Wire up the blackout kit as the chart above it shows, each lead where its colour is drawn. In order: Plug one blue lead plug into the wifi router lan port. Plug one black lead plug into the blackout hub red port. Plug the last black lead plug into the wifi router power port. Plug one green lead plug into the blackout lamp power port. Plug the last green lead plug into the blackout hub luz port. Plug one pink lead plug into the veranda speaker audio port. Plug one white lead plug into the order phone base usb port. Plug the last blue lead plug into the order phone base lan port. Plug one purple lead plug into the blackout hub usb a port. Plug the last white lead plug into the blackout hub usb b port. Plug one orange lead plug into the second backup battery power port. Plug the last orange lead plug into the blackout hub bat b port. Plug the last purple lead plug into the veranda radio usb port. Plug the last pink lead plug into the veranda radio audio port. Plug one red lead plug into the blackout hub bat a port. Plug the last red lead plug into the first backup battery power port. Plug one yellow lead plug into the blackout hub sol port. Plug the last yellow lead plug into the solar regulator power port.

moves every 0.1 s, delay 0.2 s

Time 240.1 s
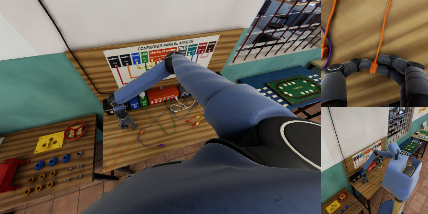C555 R428725355501600503403500524011t500482658i515515659m485515660e517590387 E480554

Ri500496501
Ri500496501
Ri500496501
Ri500496501
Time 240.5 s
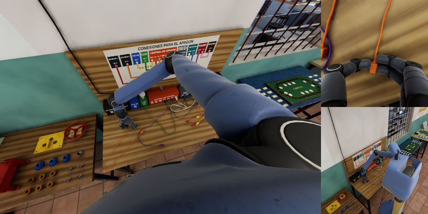C555 R428725355500600502403500524011t500480658i515512659m485516660e517590387 E480554

Rt500501500i500501500
Rt500505499i500498499m500497499
Rt500509496i500495497m500494497
Rt500511495i500492496m500491496
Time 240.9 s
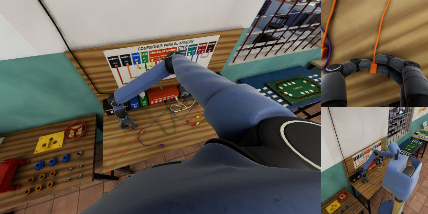C555 R428725355501600502403500524011t500481658i515510659m485516660e517590387 E480554

hold
Ri500492497
hold
hold
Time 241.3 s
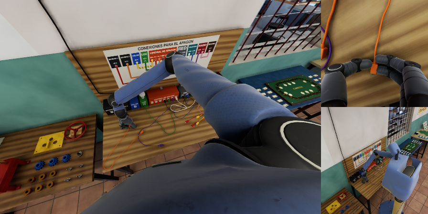C555 R428725355501600502403500524007t500483657i515510659m485515659e517590387 E480554

R501492498
R500481500500499500500e501486504
R494467507500493501500t500508496m500492497e500474506
R489461516500485501500t500507497i500494498m500494498
R482468529499474502500i500493497m500493497
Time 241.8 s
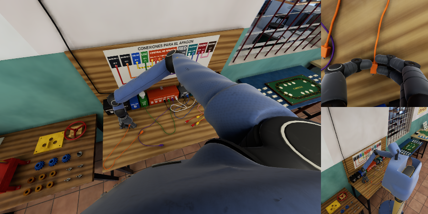C555 R428720355500600502403500523007t500483658i515510659m485515659e518583388 E480554

R476483538498467502500t500509496m500492497e496476503
R476501543498470503500t500510495i500491496m500491496e491487500
R479514542498477503500t500511495
R486517533499486502500i500491495
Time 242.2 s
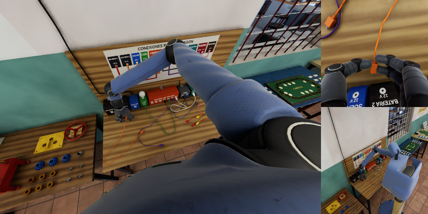C555 R420710369497600500401497483007t500483658i515510660m485515660e515573390 E480554

R492514523500494502500m500490495
R497507510500498502500
R500502502
R500499499t500509495i500492496m500491496
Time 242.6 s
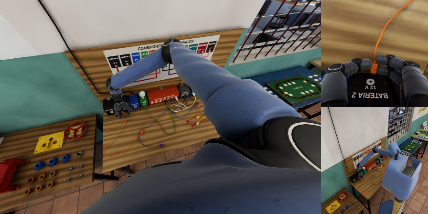C555 R415717382494600497406493466007t500483658i515510660m485515660e514576388 E480554

Rt500508496i500493497m500493497
hold
hold
hold
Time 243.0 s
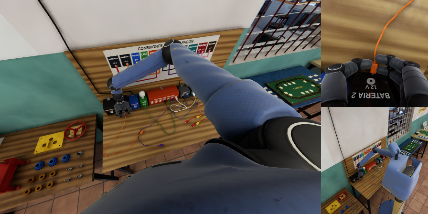C555 R415717382494600497406493466007t500483658i515510661m485515660e514576389 E480554

R500499500
R499498503501500498500
R499498507501500497500
R498498507501500498500
R498498505
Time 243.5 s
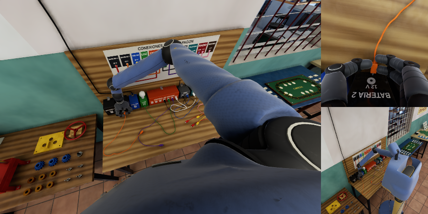C555 R415716384496600498406495466007t500483658i515510661m485515660e512575388 E480554

R498498504
R498498504
R498499504
R498499504
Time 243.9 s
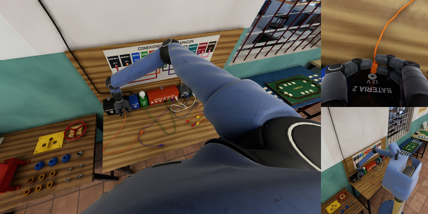C555 R414716386496600498406496466007t500483658i515510661m485515660e511575388 E480554

R498499504
R497499505t500509495i500492495m500491496
R497499506t500510495i500491495
R497499507t500511494i500490494m500490495
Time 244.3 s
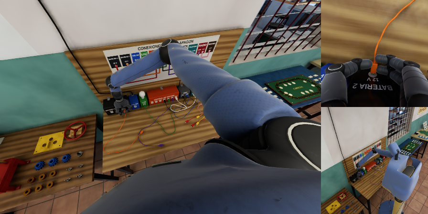C555 R414716388496600498406496466007t500483658i515510661m485515660e510575388 E480554

R497499508e497498499
R497498509
R498498506
hold
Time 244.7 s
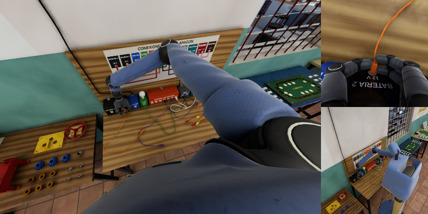C555 R413716390496600498406496466007t500483658i515510660m485515660e509575388 E480554

hold
R499498501
R500498498
R501498497
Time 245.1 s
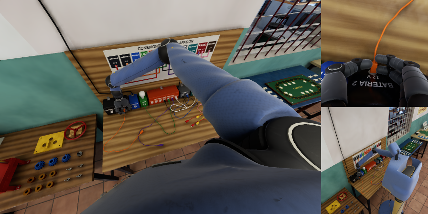C555 R413716390496600498406496466007t500483658i515510660m485515660e510575388 E480554

hold
R500498498t500508496i500493496m500493496
hold
hold
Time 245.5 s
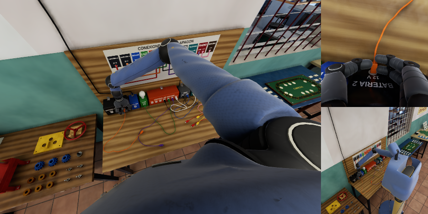C555 R413716389496600498406496466007t500483658i515510660m485515660e510574388 E480554

Rt500505497i500497497m500496497
Rt500498500i500506499m500502499
Rt500493501i500511499m500506499
Rt500492501i500512500m500507500
Rt500494500i500508501
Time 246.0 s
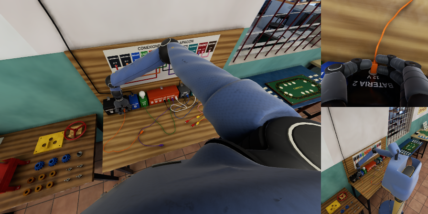C555 R413716389496600498406496466017t500479659i515517659m485519660e510574388 E480554

Rt500498500
Rm500501500
hold
hold
R500497498
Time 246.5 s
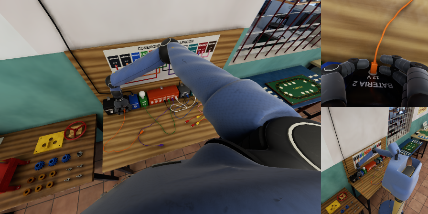C555 R413716389496600498406496466025t500475659i515523660m485523660e510574388 E480554

R501488494
R504478489501499500500
R511474477501495499500e506481504
R519476464501491498500
R530485458501488498500
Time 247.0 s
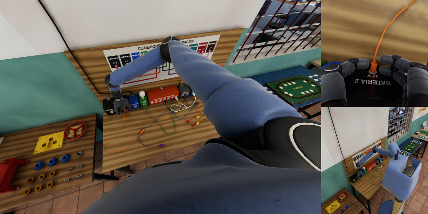C555 R416709384497600499407496463025t500475659i515523660m485523660e513569389 E480554

R538494458500486498500e520491506
R543499458500485498500e523494506
R544500459500485499500e523497505
R543501458499485499500e522499504
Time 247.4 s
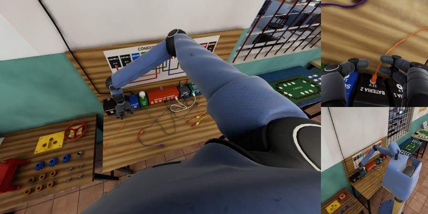C555 R429705369498600500415499448025t500475659i515523660m485523660e522564392 E480554

R543503458499485499500e520501503
R540510461500487499500e515505502
R535517466500488499500
R525519475500491499500
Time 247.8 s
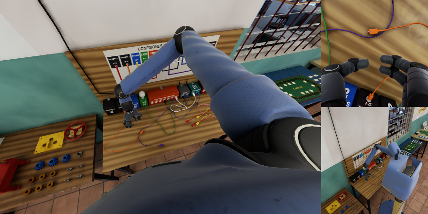C555 R447707351499600500428499430025t500475659i515523660m485523660e530564393 E480554

R517517483500494499500
R508510492
hold
hold
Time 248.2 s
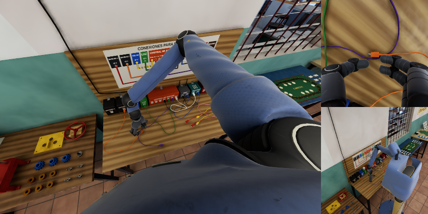C555 R457714342500600501437500422025t500475659i515523660m485523660e531569393 E480554

hold
R505505506500499500500
R510512513499498500500
R508516511499498500500
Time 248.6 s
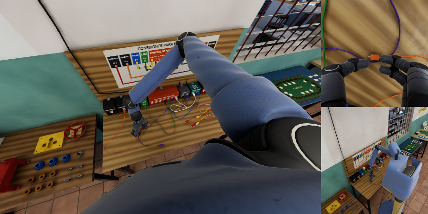C555 R458716343500600501438500422025t500476659i515523660m485523660e533570394 E480554

R502516503
R499512498
R499506498e498503499
R502502497
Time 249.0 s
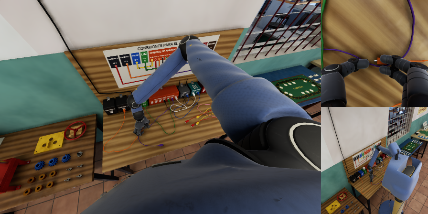C555 R460723346500600499439499421025t500476659i515522659m485523660e535574393 E480554

R507501494m500500501
R513501490
R517501487
R516501487
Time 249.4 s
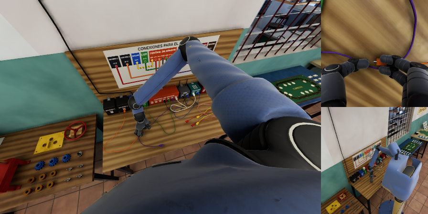C555 R463723344500600499439499421024t500475659i515522659m485522659e537575393 E480554

R512501489m500502502
R505500494i500501501
R500499498
Rm500503502
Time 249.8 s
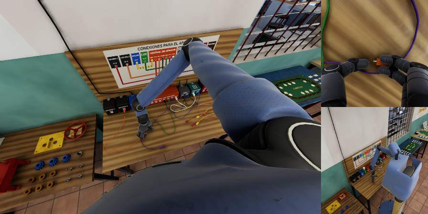C555 R467723340499600500439499421024t500475659i515522660m485521659e540575393 E480554

Ri500501501m500503502
Rm500503502
hold
R499498499
R499486498501502500500m500503502
R498475497501507500500i500501501e500483502
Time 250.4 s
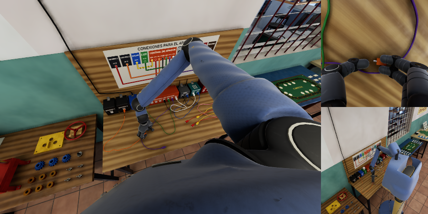C555 R467723341500600499439499421025t500475659i515523660m485523661e540575394 E480554

R497473495500521499500i500499500m500500499e502487502
R496479493500534499500i500499499m500498498e504497501
R495485492500542499500e504504500
R495488491500544500500e503506499
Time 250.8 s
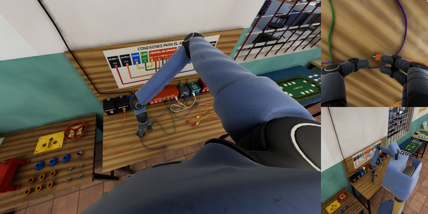C555 R466713339500600500419500442025t500475659i515523661m485524661e541570394 E480554

R495489491500544500500e503507499
R495490491500544499500e501509499
R495497491500543499500e499513498
R495508492501540499500e497516498
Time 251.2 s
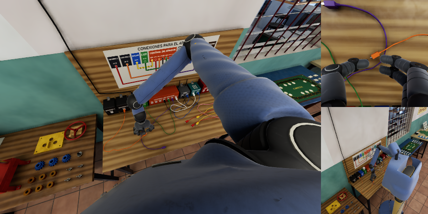C555 R465709336500600500400500496025t500475659i515522660m485523660e541573394 E480554

R496518494502532499500
R498524495502521499500
R499517497502510500500
hold
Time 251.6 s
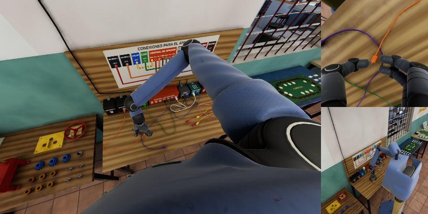C555 R463714334501600501411501546025t500475659i515522660m485523660e538582392 E480554

R499499498
R499499498
hold
hold
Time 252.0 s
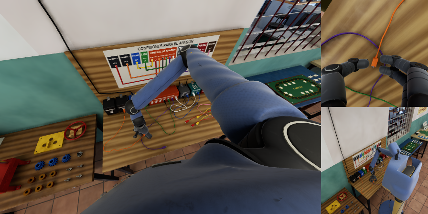C555 R463717333501600502414500551025t500475659i515522660m485523660e537583392 E480554

R498506501500505500500
R497512503500510500500
R498515502500507499500
R499515500500503500500
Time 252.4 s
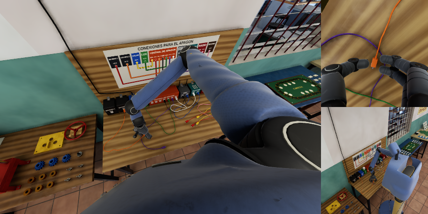C555 R462720334501600502419500558025t500475659i515522660m485523660e538586391 E480554

R499513499
R500509499e500505498
R500504499
R500503498
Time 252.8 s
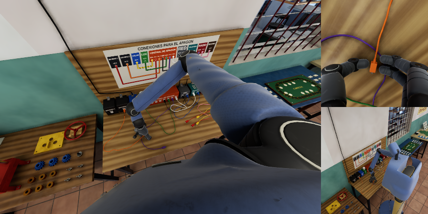C555 R462725335501600502419500559024t500475659i515521658m485522660e538590390 E480554

Ri500502503
Rt500501500i500502504m500501501
Rt500504500i500503503m500497501
Rt500505500m500496501
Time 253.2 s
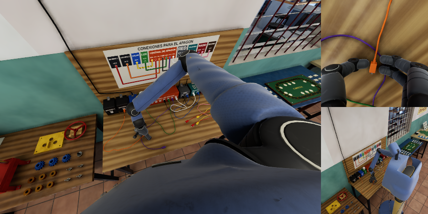C555 R462725335501600502420499559024t500476659i515522658m485522660e538589391 E480554

Rt500505500i500503502m500495500
Rt500504500m500494500
Rt500503500
Rt500503500m500495500
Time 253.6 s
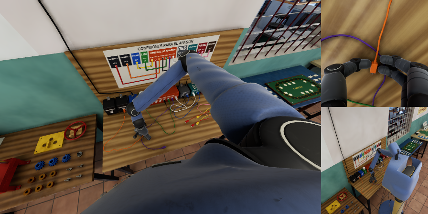C555 R462725335501600502420499559016t500481659i515522657m485519660e538589391 E480554

Rt500499500m500498500
Rt500502498i500499501m500496498
Rt500506496i500496500m500493496
Rt500509494i500494499m500491495
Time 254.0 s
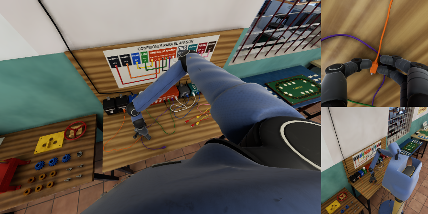C555 R462725335501600502419499559014t500483658i515522657m485516660e538589391 E480554

Rt500508495
Ri500495500
hold
Rt500508496m500491497
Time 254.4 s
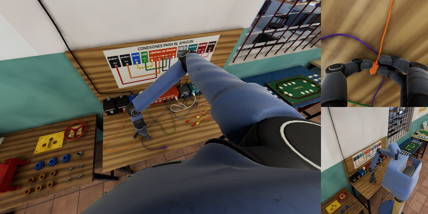C555 R462725335501600502420499559010t500485657i515519656m485515658e538590390 E480554

hold
R501499498i500496500
R501489498
R503479499
R514476502
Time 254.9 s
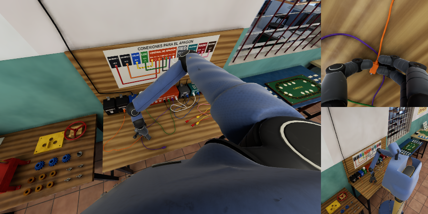C555 R462724334501600502420500559009t500485657i515517657m485515659e538589391 E480554

R527481504499500500500t500509495i500496499m500490497e533482506
R536488507
R539496507499500500500
R537507506499500500500
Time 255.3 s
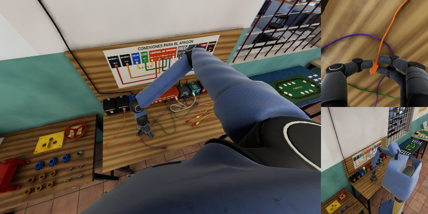C555 R475716337501600501419500559009t500485658i515517658m485515660e550582393 E480554

R531515505499500500500
R518519503e524510496
R505518501e510511497
R499511499e503508498
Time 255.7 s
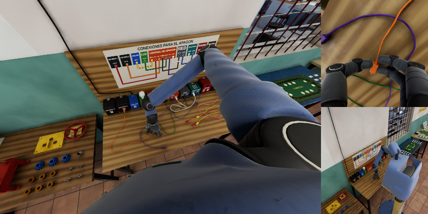C555 R485721339500600500419500559009t500485658i515517658m485515660e564585391 E480554

Re503503499
hold
hold
Rt500508495m500491496
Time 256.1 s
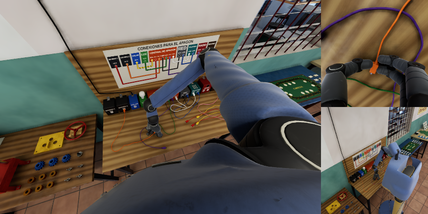C555 R485725339501600500419500559009t500485658i515517658m485515660e565587391 E480554

Rt500502498i500501500m500497498
Rt500494501i500504502m500505500
Rt500491502i500505502m500507501
Rt500491501i500505501m500508500
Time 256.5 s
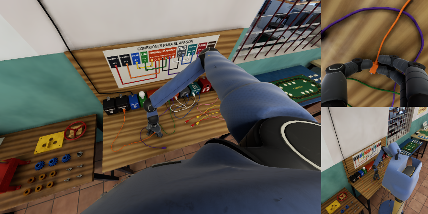C555 R485725339500600500419500559012t500483658i515519659m485516660e565587391 E480554

Rt500495500i500503500m500504500
Rt500499500i500501500
Rt500501500
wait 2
R499495499
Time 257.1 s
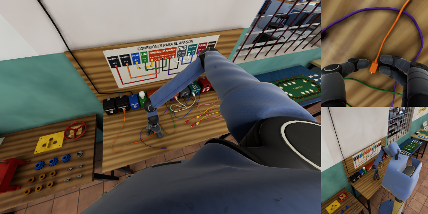C555 R485725339500600500419500559025t500476659i515523660m485523660e565587391 E480554

R500487499
R499480499500502500500
R499478499501506500500e501485503
R499483501501510499500
R498493500501512498500
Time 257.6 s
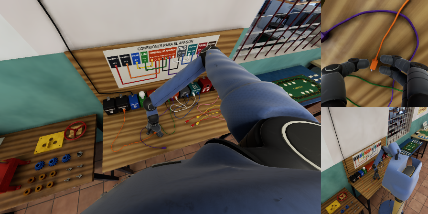C555 R485718339500600501422500563024t500476659i515523660m485523660e565582392 E480554

R498500500501510498500
hold
hold
hold
